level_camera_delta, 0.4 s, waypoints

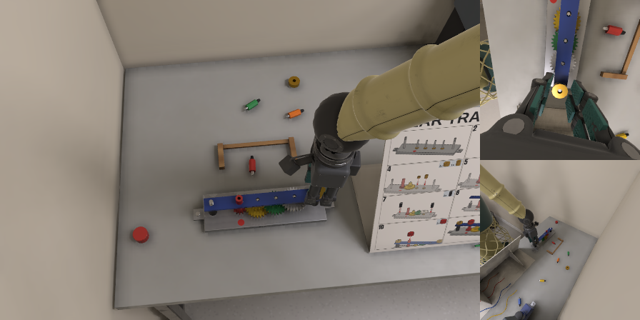R 138 745 329, -1 100 0, 9 0 100, 35. Camera 829, -2 89 46, 100 2 0

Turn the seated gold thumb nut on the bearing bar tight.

R500501500499403501500
